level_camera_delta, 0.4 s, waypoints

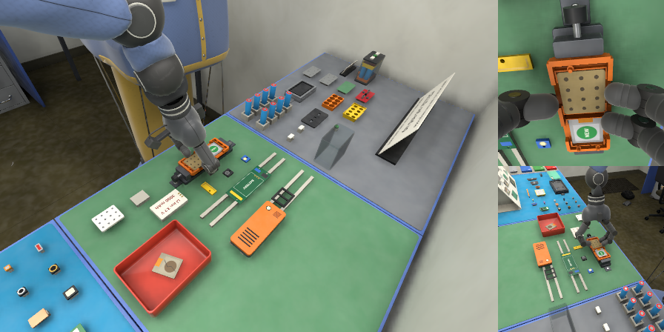R -85 491 454, 17 97 18, -66 -2 75, 39, tips 0 -32 159, 15 30 160, -15 30 160. Camera 1325, 6 75 66, 100 -8 0

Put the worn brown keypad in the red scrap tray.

R500500501500500500494t500505500i500496500m500495500
